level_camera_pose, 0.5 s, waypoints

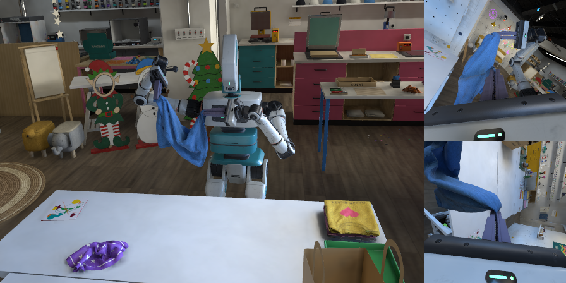R -300 484 1913, -4 56 -83, -25 -80 -54, 4. L -57 557 1883, -91 8 40, 23 -71 67, 3. Base. Camera 1725, -1 35 94, 100 4 0
R425621728496556417475420446004 L486639721409508540523429567003 B500500500

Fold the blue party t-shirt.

R424629730504558418478421443000 L489635719409525533519454587004
